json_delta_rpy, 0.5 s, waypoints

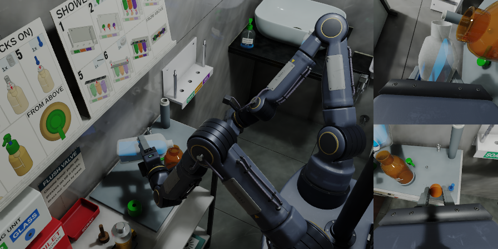R 473 -158 108, 69 18 -71, 25 -97 -1, 31. L 629 42 151, 79 -61 -4, -12 -8 -99, 56. Base. Camera 100 729 1098, 34 -63 -70, -88 -48 1

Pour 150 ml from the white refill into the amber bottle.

{"right": {"position": {"x": 0.2, "y": -0.1, "z": 0.0}, "grip": 0.22}, "left": {"position": {"x": -2.8, "y": -1.9, "z": 22.6}, "rotation": {"roll": 8.8, "pitch": -12.5, "yaw": -0.9}, "grip": 0.47}, "base": {"forward": 0.1, "left": 0.1, "turn_left": 0.0}}
